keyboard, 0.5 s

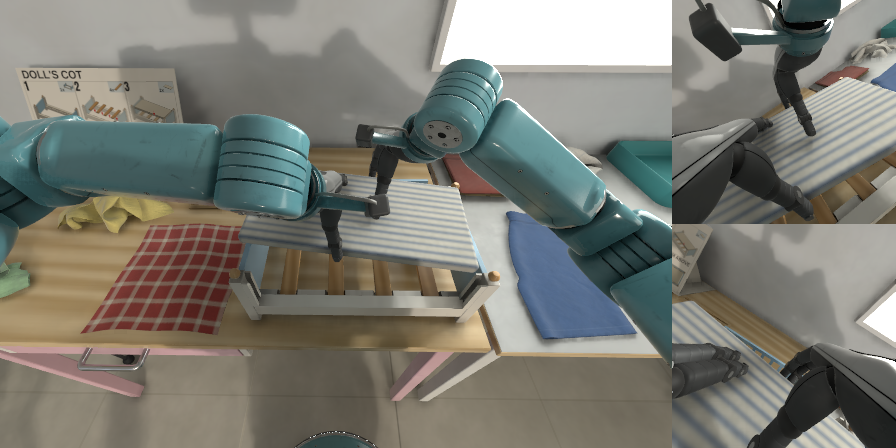R 75 318 371, -21 98 -3, 5 4 100, 96, tips 24 -31 115, 21 86 125, 4 85 126. L 3 319 269, 21 98 -2, -5 -1 -100, 96, tips 15 -3 126, 26 -140 101, 4 -153 102. Base. Head 0 49. Camera 1297, 0 75 66, 100 0 0

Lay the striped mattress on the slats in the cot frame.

R> index -3 0 1 middle -2 0 -2 L> thumb 3 0 0
